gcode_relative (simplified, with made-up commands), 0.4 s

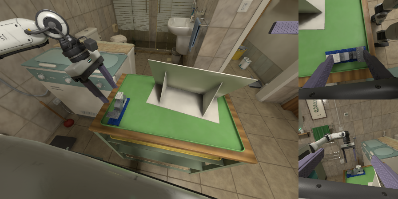R 436 -207 448, -3 100 -7, 94 1 -34, 128. L 398 271 174, 3 -31 -95, -100 -6 -1, 80. Base. Head 15 50. Camera 144 20 498, 62 17 -77, 26 -97 0

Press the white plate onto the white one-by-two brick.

T2 G91 G1 X-8.7 Y-0.2 Z6.8 A-1.8 B-0.2 C0.1 S80.0
